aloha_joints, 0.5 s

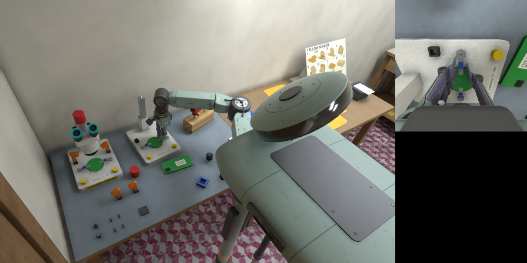R joints 37 98 -87 96 -82 92 -35, 745 102 57, 0 0 -100, -100 -7 0, 23. Torso joints 619. Base. Camera -162 492 1036, 60 -40 -69, -50 -86 6
[0.654, 1.704, -1.524, 1.683, -1.435, 1.599, -0.609, 0.19, 0.619, 0.000, 0.000, 0.000]

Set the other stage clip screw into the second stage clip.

[0.575, 1.797, -1.437, 1.764, -1.324, 1.651, -0.387, 0.22, 0.619, 0.000, 0.000, 0.000]
